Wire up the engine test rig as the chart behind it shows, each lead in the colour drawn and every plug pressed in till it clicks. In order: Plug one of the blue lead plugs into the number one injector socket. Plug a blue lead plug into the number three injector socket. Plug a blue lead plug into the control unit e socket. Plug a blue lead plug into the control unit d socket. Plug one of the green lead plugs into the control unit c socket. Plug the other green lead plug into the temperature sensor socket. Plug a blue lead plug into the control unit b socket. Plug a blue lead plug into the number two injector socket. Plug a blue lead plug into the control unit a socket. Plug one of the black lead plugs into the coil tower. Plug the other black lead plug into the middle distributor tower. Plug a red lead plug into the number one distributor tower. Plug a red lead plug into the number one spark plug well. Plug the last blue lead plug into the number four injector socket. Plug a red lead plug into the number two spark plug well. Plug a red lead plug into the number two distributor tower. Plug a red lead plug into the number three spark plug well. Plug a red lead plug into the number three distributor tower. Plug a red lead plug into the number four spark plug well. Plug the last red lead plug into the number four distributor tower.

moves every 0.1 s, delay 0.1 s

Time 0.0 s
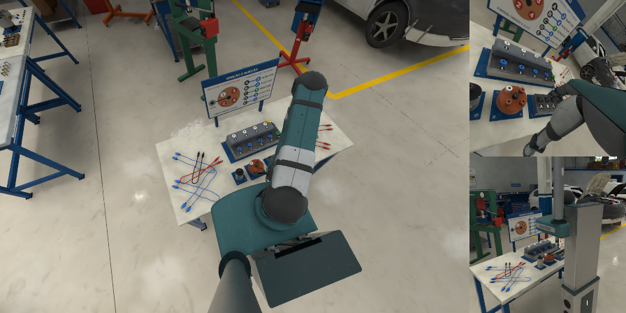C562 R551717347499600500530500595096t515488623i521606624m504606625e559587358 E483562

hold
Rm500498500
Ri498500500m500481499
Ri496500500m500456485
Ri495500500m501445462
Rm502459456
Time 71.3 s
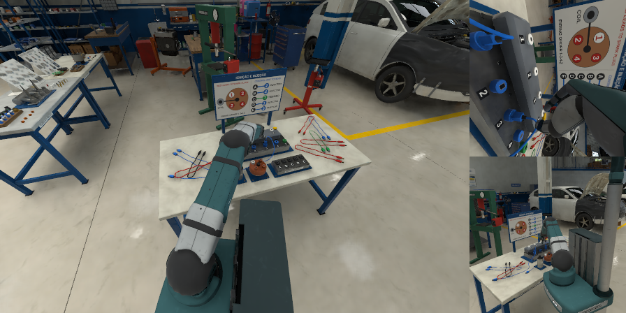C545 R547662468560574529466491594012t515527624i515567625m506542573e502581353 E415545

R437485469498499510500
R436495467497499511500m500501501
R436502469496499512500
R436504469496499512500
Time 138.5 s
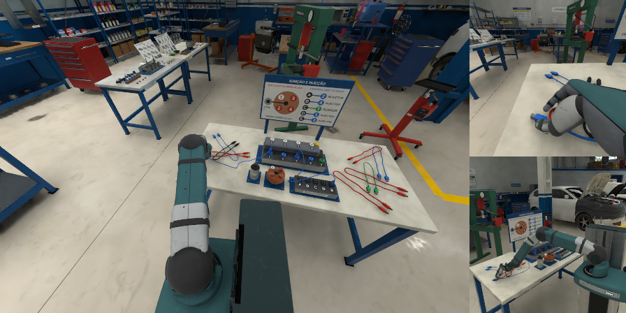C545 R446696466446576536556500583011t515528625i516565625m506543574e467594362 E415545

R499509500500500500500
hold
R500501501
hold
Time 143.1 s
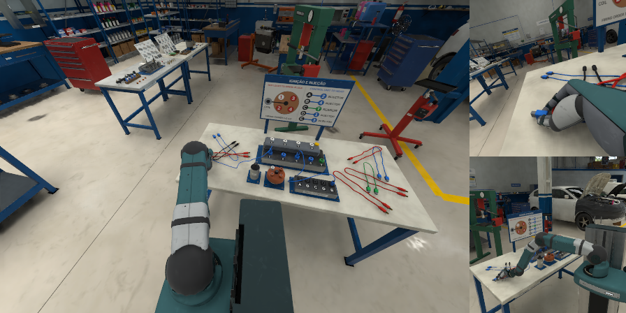C545 R446700466438556555566500575000t515536625i516557626m507544563e467603363 E415545

R500481500
R500475500
R499470500
R499475500
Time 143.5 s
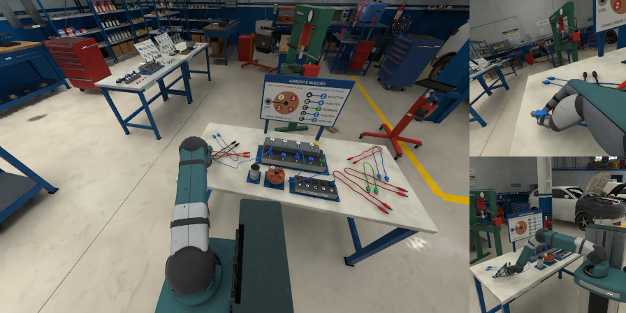C545 R446690466438556555566500575000t514536625i516557626m507544563e467594361 E415545

R499486500
hold
hold
hold
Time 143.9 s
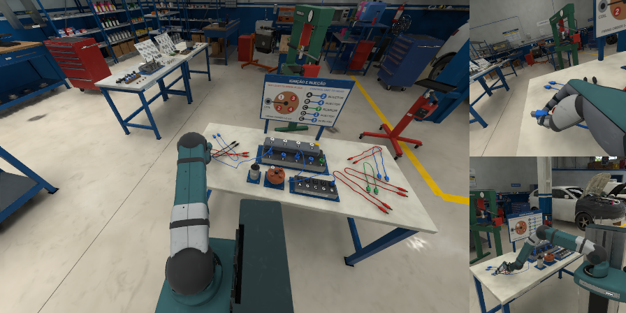C545 R446687466438556555566500575000t514536625i516557626m507544563e467591361 E415545

hold
hold
hold
hold
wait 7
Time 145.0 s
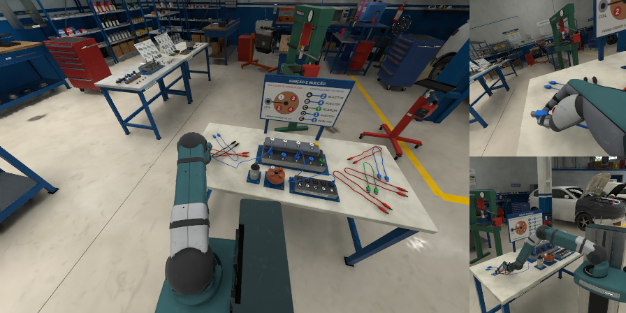C545 R446687466438556555566500575000t514536625i516557626m507544563e467591361 E415545

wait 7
R499510496t504528488i505474488m500501499
R498520491t504525490i505476490
R498525487t504522491i504479491
R497522485500499500500t503521492i503480492
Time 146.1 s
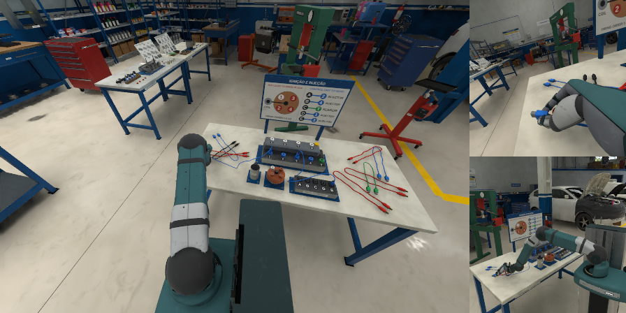C545 R445692464437556554566500575000t514536625i516558626m507545562e467595361 E415545

R496516480t503519493i504481493
R495508476500499500500
R495502474500499500500t502518494i503482493
R495499473500499500500
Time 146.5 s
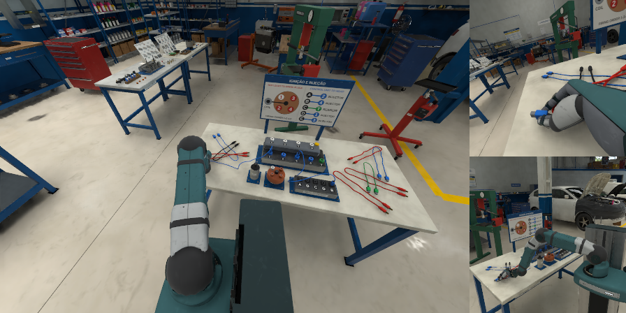C545 R444698457437556554565500576000t514536625i519558626m507545562e466595361 E415545

R497494474500499500500t503517494i500483493
R499489476
R501484478i503483494
R502483481
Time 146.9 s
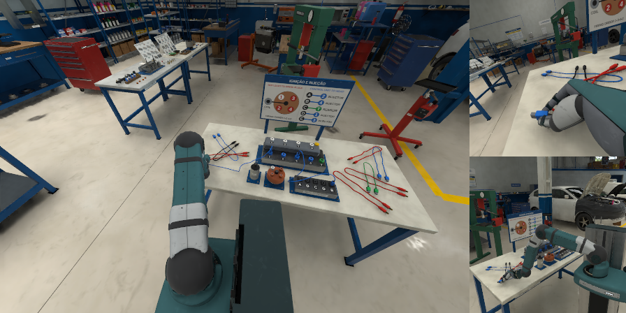C545 R443695446436556553564500577001t513536625i516558626m507545562e465588360 E415545

R501488488t503517495
hold
hold
hold
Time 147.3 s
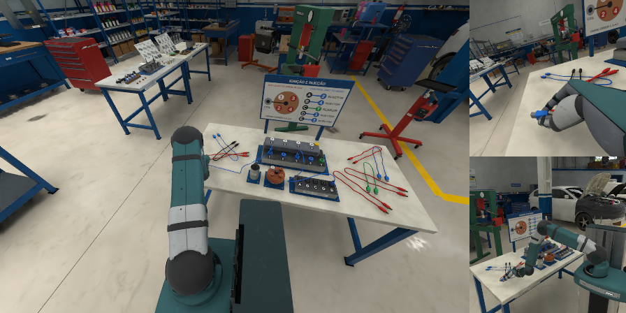C545 R444691441436556553564500577001t513536625i516558626m507545562e465582357 E415545

hold
hold
hold
hold
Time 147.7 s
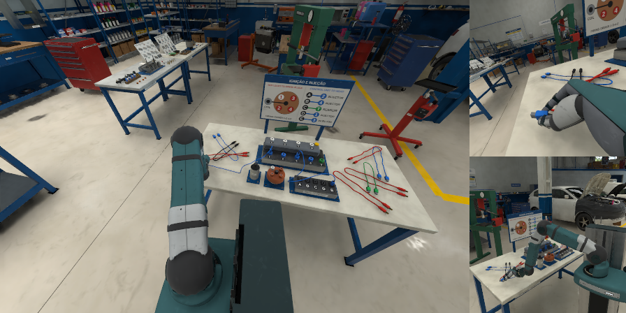C545 R444691441436556553564500577001t513536625i516558626m507545562e465582357 E415545

hold
R502477502501497493500
R503455503501493485500
R504444504501491481500
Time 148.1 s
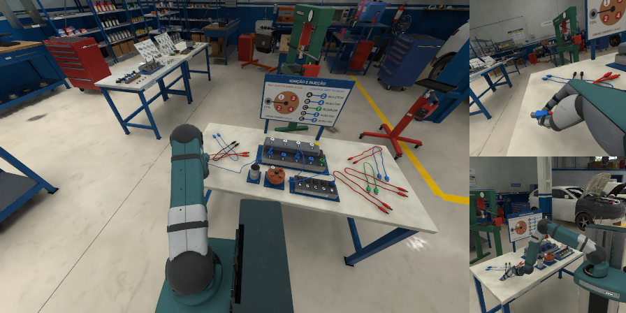C545 R445683442440562551560493580001t513536625i516558626m507545562e466575354 E415545

R503451503501491481500
R503461505501490480500
R503471504501490480500
R502477504501490480500
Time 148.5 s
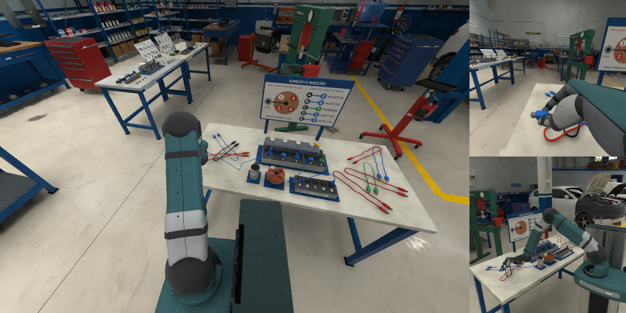C545 R447666443453576544544477587001t513536625i516558626m507545562e468562345 E415545

R502480504501490481500
R502482504501490481500
R503482504501489481500
R503482504500489480500
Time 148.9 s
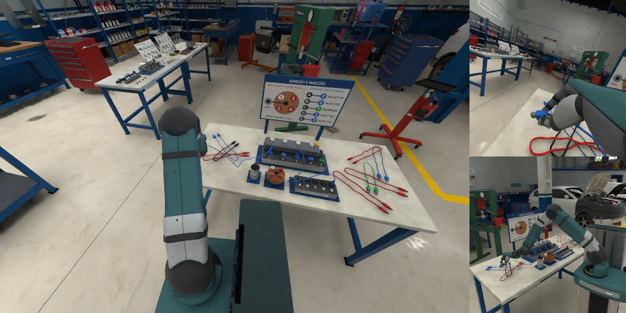C545 R448659445469586539523467591001t513536625i516558626m507545562e469557341 E415545

R502483504500490482500
R501489502500493489500
hold
hold
